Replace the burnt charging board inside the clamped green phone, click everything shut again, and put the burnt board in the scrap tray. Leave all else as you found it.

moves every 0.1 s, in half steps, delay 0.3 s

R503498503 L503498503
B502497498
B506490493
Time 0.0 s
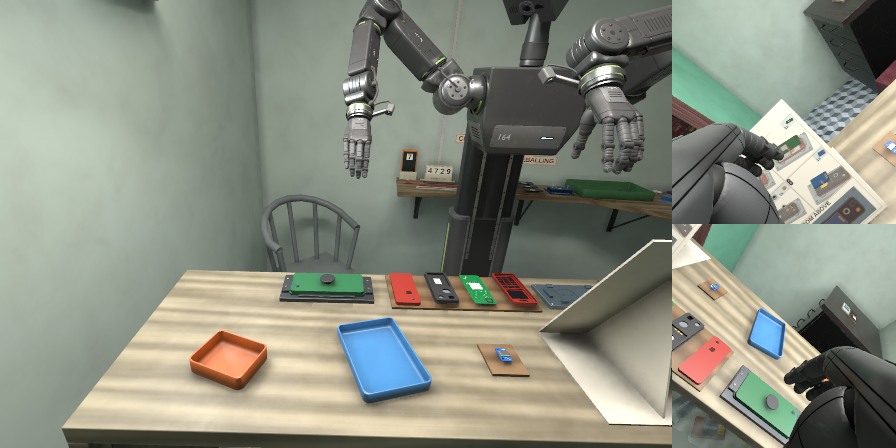C522 R516549461500600500494500400080t513490603i518589604m503590605r489590602l476588586e529456538 L608529401500600500505500600081t513510603i518411604m503410605r489410602l476412586e681471449

B512479486
B518468479
B524459472
B528452467
R494502500 B530447464
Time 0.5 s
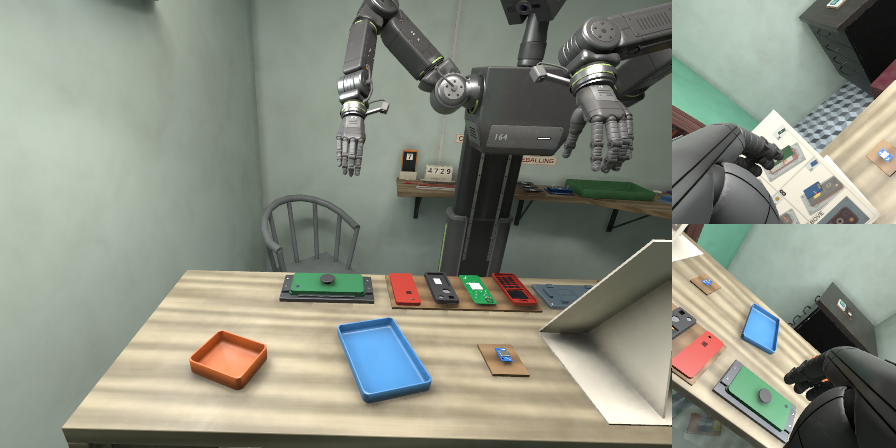C522 R507548462500600500491500400080t513490603i518589604m503590605r489590602l476588586e521456538 L597528398499600500509500600081t513510603i518411604m503410605r489410602l476412586e670471444

B531444462
L504496506 B531443462
B531445463
B529449465
B526455468
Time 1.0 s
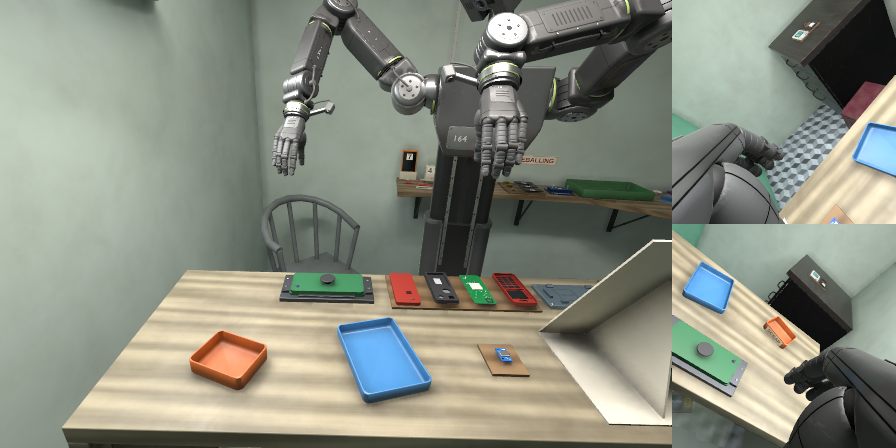C522 R468549466500600500478500402080t513490603i518589604m503590605r489590602l476588586e494456540 L549529391500600500522500598081t513510603i518411604m503410605r489410602l476412586e629471427

B521462474
B516471481
B511482488
B505493494
hold
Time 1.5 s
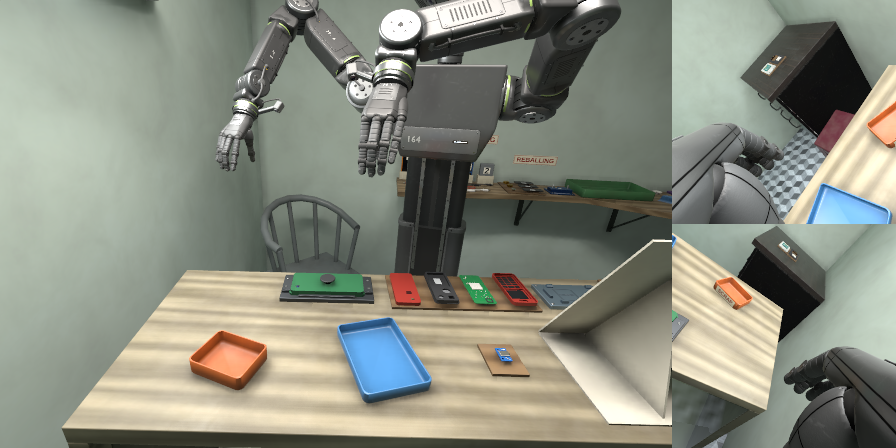C522 R437549473501600500468500405080t513490603i518589604m503590605r489590602l476588586e473455545 L510529390501600500532500595081t513510603i518411604m503410605r489410602l476412586e595471418

hold
hold
hold
hold
hold
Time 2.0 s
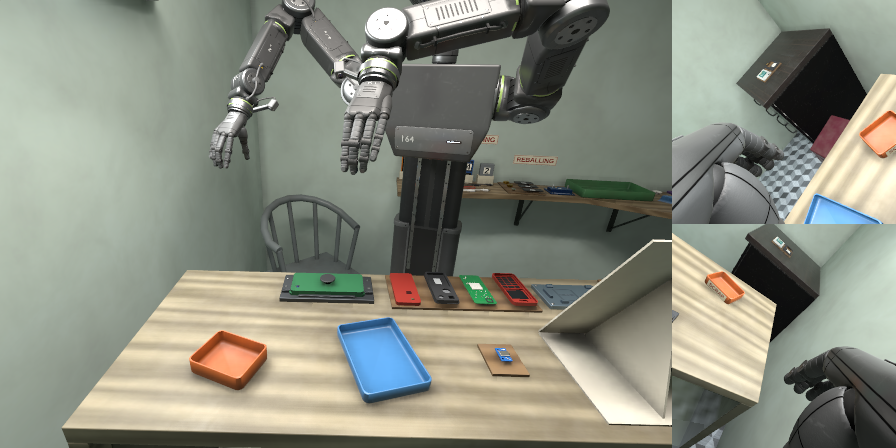C522 R437548474500600500467500406080t513490603i518589604m503590605r489590602l476588586e471456545 L509528391500600500533500594081t513510603i518411604m503410605r489410602l476412586e591471417

hold
hold
hold
hold
hold
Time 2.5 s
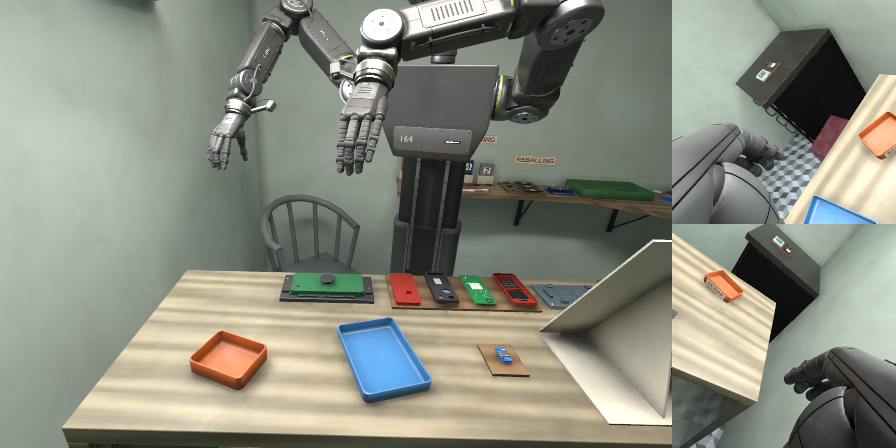C522 R436549474500600500467500406080t513490603i518589604m503590605r489590602l476588586e470456545 L507529391500600500533500594081t513510603i518411604m503410605r489410602l476412586e591471417

hold
R503498497496500500500
R504494484489500500500
R502490467477500500500
R497484445464500499500
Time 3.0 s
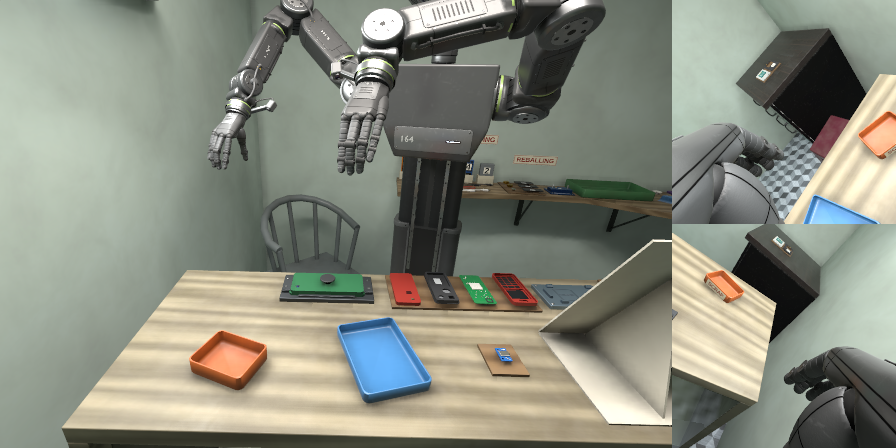C522 R436549474500600500467500406080t513490603i518589604m503590605r489590602l476588586e470456545 L507529391500600500533500594081t513510603i518411604m503410605r489410602l476412586e591471417

R493478427451500501500
R490470408442502502500
R489464393437506502500e439618533
R492458379437510502500e430638514
R499458367444512500500e425654495
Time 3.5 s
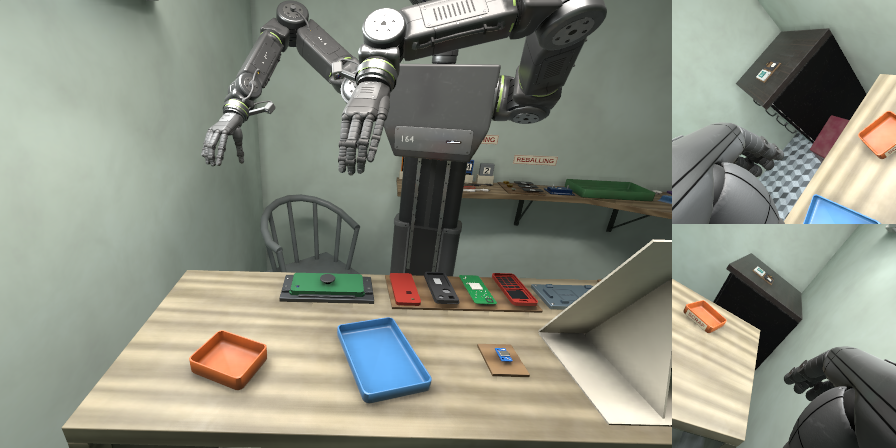C522 R434546462500597475467476409080t513490603i518589604m503590605r489590602l476588586e464467552 L507528391500600500533500594081t513510603i518411604m503410605r489410602l476412586e591471417

R516458354456508498500e422662464
R541464351474500496500e425650427
R558476357494492500500e432628402
R565498379518484504500e446598392
R558526413539476510500e461570393
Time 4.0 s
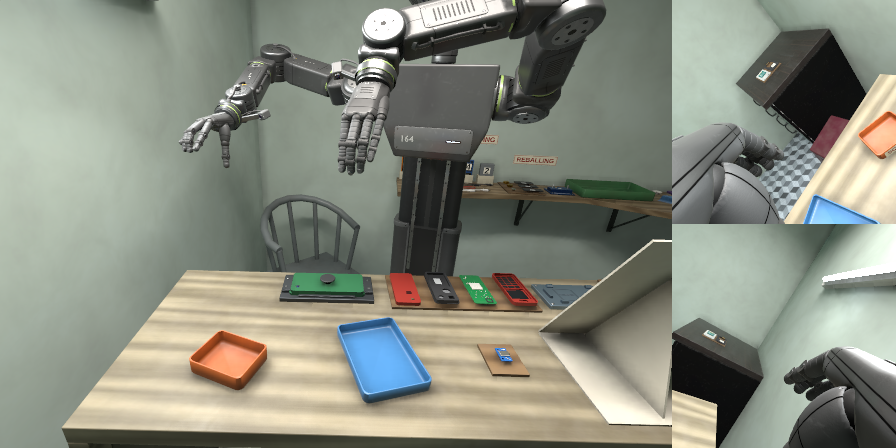C522 R434537435498582442462446425080t513490603i518589604m503590605r489590602l476588586e450495550 L507529391500600500533500594081t513510603i518411604m503410605r489410602l476412586e591471417

R552550447554468516500e472542404 Le497502501
R551558472559456518500e479524413
R554552488558446517500e485506422
R558538498554440516500e490492426 Le496498500
R561524504544438512500e493484433 Le495500502
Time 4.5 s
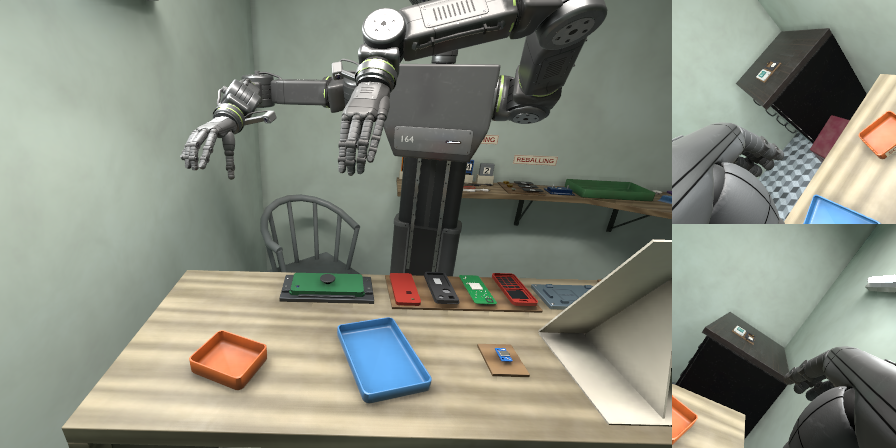C522 R445543417501593463478464409080t513490603i518589604m503590605r489590602l476588586e442510530 L508529391500600500533500594081t513510603i518411604m503410605r489410602l476412586e591471417

R559510507537440510500e498482444
R550500508528446506500e499484452
R540496508520456503500e501482464
R527494508512468502500
R518494504
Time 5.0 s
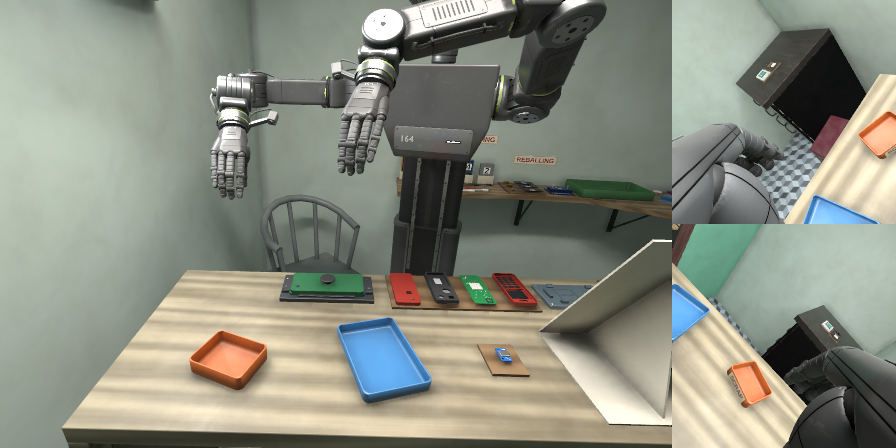C522 R456549418501600494519494402080t513490603i518589604m503590605r489590602l476588586e440508517 L508529391500600500533500594081t513510603i518411604m503410605r489410602l476412586e591471418

R509496504504492501500
hold
hold
hold
hold
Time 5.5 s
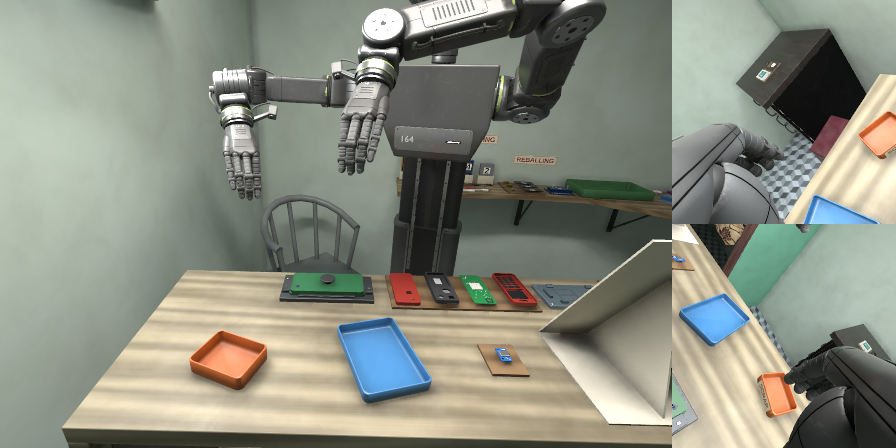C522 R459549419500600500533500406080t513490603i518589604m503590605r489590602l476588586e440506514 L507528391500600500533500594081t513510603i518411604m503410605r489410602l476412586e591471418

hold
R506498502
R506496502
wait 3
R503500503
R503506503e501508498 L504506501e499514497
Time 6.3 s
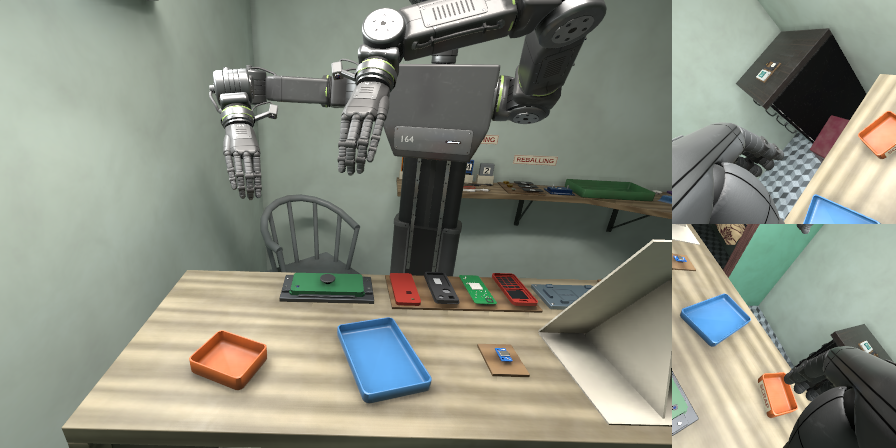C522 R459548419500600500533500406080t513490603i518589604m503590605r489590602l476588586e440506514 L508529391500600500533500594081t513510603i518411604m503410605r489410602l476412586e591471418

R503518503e501520498 L504518501e499526497
R504532501e501534498 L504532501e499540497
R504546501e499548497 L504546501e497552497
R504560501e499556497 L504560501e497560497
R504566501e499560497 L504566501e497564497
R504562501e499558497 L504564501e496562499
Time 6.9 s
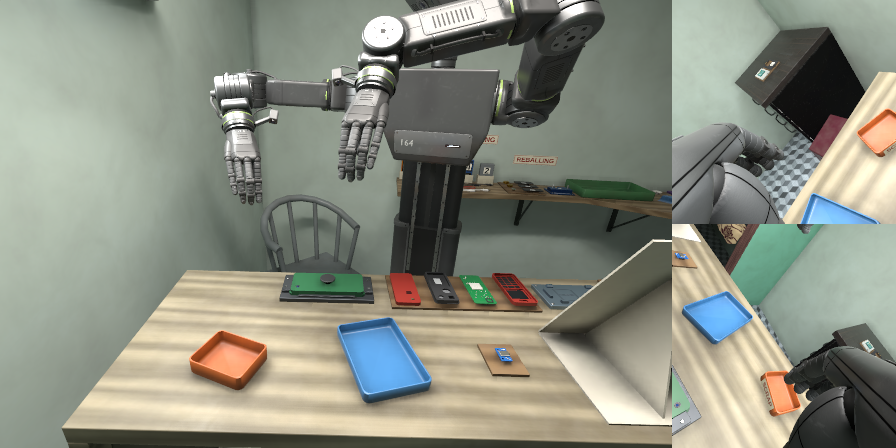C522 R459553419500600500533500406080t513490603i518589604m503590605r489590602l476588586e440510514 L508533391500600500533500594081t513510603i518411604m503410605r489410602l476412586e591476417

R504558501e499558497 L504558501e496560499
R504554501e499556497 L503554503e496558500
R504554501e499556497 L503554503e496558500
R502554501e501556498 L504556501e496560500
R502554501e501558498 L502556501e498560499
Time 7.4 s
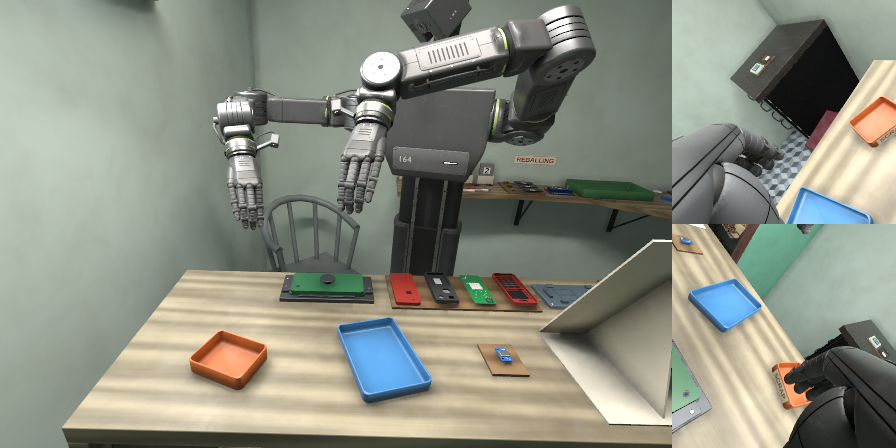C522 R459566419500600500533500406080t513490603i518589604m503590605r489590602l476588586e440522514 L508546391500600500533500594081t513510603i518411604m503410605r489410602l476412586e591487417

R502554501e501556498 L502554501e498560499
R504554501e501556498 L504554501e496560499
R504552501e501556498 L504552501e498558499
R504554501e501556498 L504554501e498558499
R504552501e501556498 L504552501e497556501
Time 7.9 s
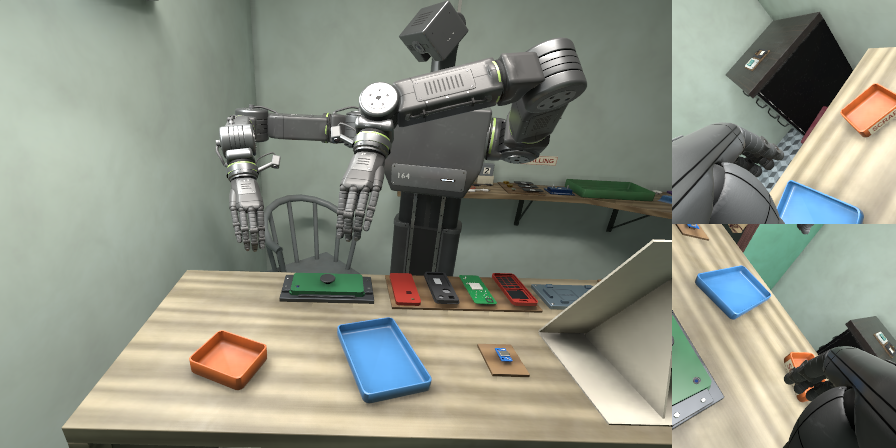C522 R459577419500600500533500406080t513490603i518589604m503590605r489590602l476588586e440533514 L508557391500600500533500594081t513510603i518411604m503410605r489410602l476412586e591499417

R501552503e501556498 L504552501e497558501
R502544501e501556498 L503546503e499556502
R502534501e501546498 L503534503e497546501
R504518501 L502518501
hold
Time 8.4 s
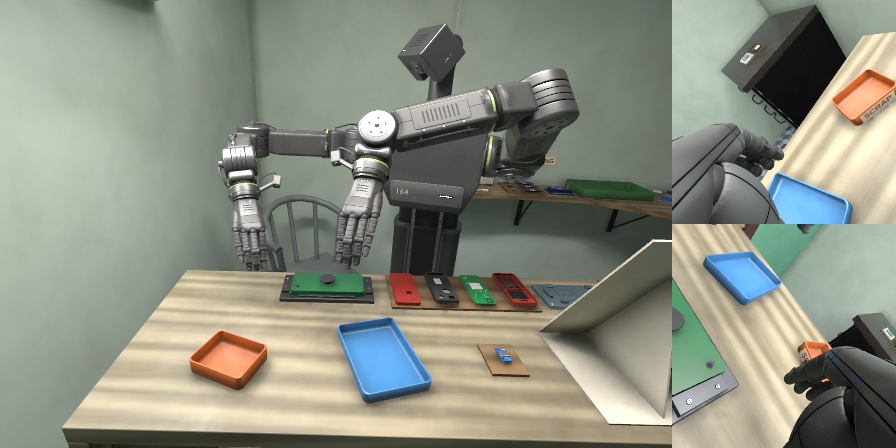C522 R459588419500600500533500406080t513490603i518589604m503590605r489590602l476588586e440545514 L508568391500600500533500594081t513510603i518411604m503410605r489410602l476412586e591510417

L504502501
hold
hold
hold
hold
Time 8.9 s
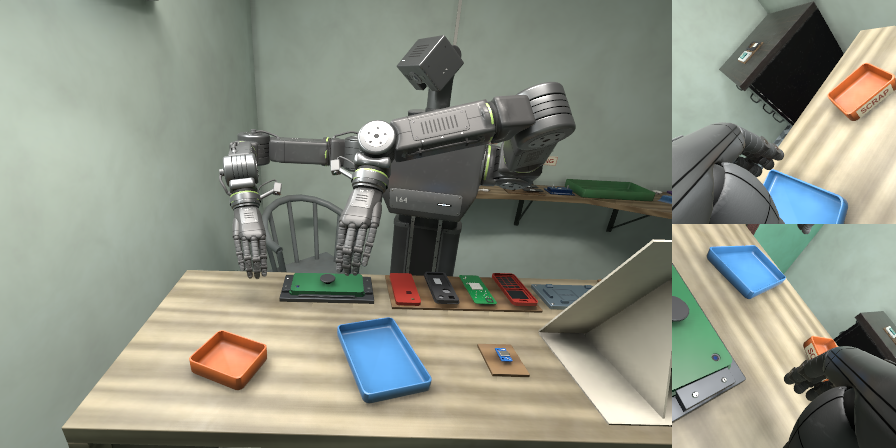C522 R459591419500600500533500406080t513490603i518589604m503590605r489590602l476588586e440548514 L508571391500600500533500594081t513510603i518411604m503410605r489410602l476412586e591513417

Li499500500m500504500r500501500
Li498500500m500524497r500515501l500505502
Li496500500m501545480r500540492l503528506
Li496500500m501544466r502552467l506550491
Lm501526463r502537454l506547467
Ll502526462
Ll501504474
